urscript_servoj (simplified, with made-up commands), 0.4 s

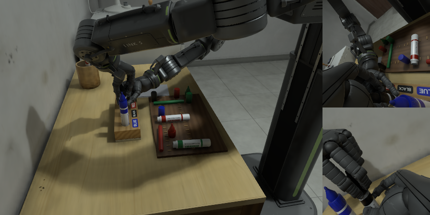R joints 21 10 -47 80 -24 -18 125, 573 70 828, 35 88 -33, 93 -37 1, 7, tips 17 26 104, 18 53 106, 6 37 53, -8 36 47, -18 35 43. L joints 77 19 -95 48 127 -77 -119, 573 76 871, 16 -16 -97, 70 71 -1, 15, tips 13 -22 104, 21 -49 106, 6 -50 105, -8 -34 49, -18 -33 44. Torso joints 736. Base. Camera 555 682 1195, -13 -83 -54, -99 16 -1
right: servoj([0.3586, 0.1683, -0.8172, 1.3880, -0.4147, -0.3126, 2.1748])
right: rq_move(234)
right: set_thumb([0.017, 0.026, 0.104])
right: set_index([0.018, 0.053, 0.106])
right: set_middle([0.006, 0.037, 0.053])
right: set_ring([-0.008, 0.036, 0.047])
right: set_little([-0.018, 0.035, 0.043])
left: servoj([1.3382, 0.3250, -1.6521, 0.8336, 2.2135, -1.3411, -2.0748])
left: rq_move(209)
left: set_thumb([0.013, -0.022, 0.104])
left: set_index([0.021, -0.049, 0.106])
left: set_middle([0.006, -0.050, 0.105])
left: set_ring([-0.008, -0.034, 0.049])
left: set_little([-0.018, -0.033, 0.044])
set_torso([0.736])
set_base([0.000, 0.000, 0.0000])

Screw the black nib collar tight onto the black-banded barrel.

right: servoj([0.3559, 0.1711, -0.8174, 1.3921, -0.4148, -0.3116, 2.1747])
right: rq_move(255)
right: set_thumb([0.018, 0.046, 0.097])
right: set_index([0.017, 0.030, 0.096])
left: servoj([1.3406, 0.3586, -1.6565, 0.8961, 2.2073, -1.2824, -1.9809])
left: rq_move(255)
left: set_thumb([0.013, -0.027, 0.103])
left: set_index([0.020, -0.045, 0.105])
left: set_middle([0.006, -0.048, 0.105])
left: set_ring([-0.008, -0.035, 0.048])
left: set_little([-0.018, -0.035, 0.043])
set_base([0.000, 0.000, -0.0003])
